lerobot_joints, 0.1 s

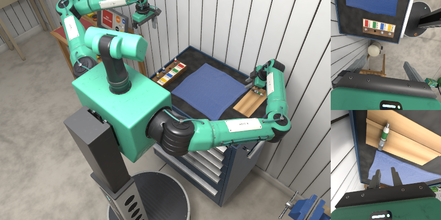R joints 71 35 -77 67 -75 72 83, 718 -179 1041, -3 53 -85, -85 -46 -26, 31. L joints 114 65 -96 116 -74 100 -39, 488 335 1284, -1 0 -100, -100 1 1, 110. Torso joints 796. Base. Camera -299 -613 2175, 41 46 -79, 68 -73 -7
{"right_j1.pos": 71.3, "right_j2.pos": 34.8, "right_j3.pos": -77.0, "right_j4.pos": 66.9, "right_j5.pos": -75.3, "right_j6.pos": 72.1, "right_j7.pos": 82.9, "right_grip.pos": 28, "left_j1.pos": 113.8, "left_j2.pos": 65.4, "left_j3.pos": -96.4, "left_j4.pos": 115.8, "left_j5.pos": -74.5, "left_j6.pos": 99.6, "left_j7.pos": -39.2, "left_grip.pos": 100, "t1.pos": 796.2, "forward.pos": 0.0, "left.pos": 0.0, "turn_left.pos": 0.0}

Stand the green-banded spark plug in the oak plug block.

{"right_j1.pos": 73.2, "right_j2.pos": 34.9, "right_j3.pos": -78.9, "right_j4.pos": 61.8, "right_j5.pos": -76.3, "right_j6.pos": 73.6, "right_j7.pos": 95.6, "right_grip.pos": 28, "left_j1.pos": 113.8, "left_j2.pos": 65.4, "left_j3.pos": -96.4, "left_j4.pos": 115.8, "left_j5.pos": -74.5, "left_j6.pos": 99.6, "left_j7.pos": -39.2, "left_grip.pos": 100, "t1.pos": 796.2, "forward.pos": 0.0, "left.pos": 0.1, "turn_left.pos": 0.0}
